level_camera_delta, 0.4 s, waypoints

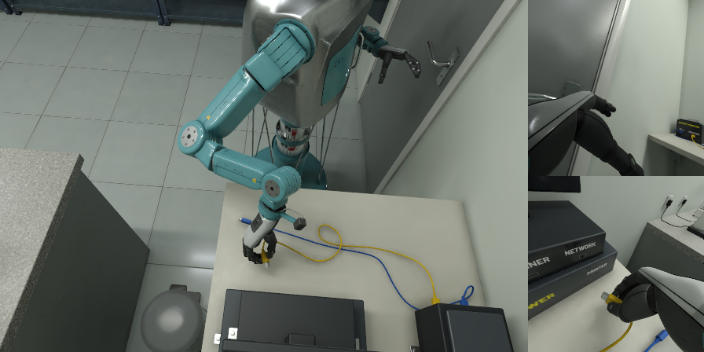R 36 861 257, 37 89 -26, -90 27 -34, 9, tips 18 49 122, 21 73 124, 5 71 125. L 493 858 892, -3 30 -95, -84 51 19, 96, tips 15 12 123, 21 -106 124, 4 -106 125. Base. Camera 936, 2 87 49, 100 -3 0

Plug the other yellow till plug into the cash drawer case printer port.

R492488507511509470491t502509496i500493499m500498499 L500500500 B500500500
